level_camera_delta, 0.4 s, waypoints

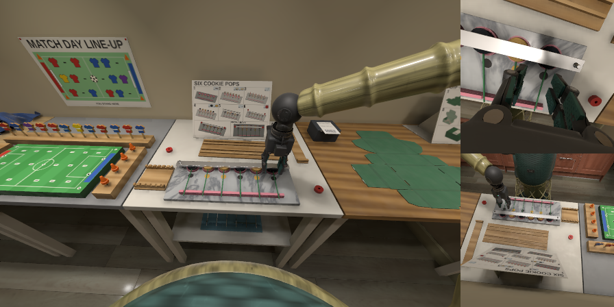R 160 419 409, 0 100 1, 99 0 -10, 48. Camera 503, 0 66 76, 100 0 0

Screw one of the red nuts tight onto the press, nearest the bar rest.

R579500475499413499500
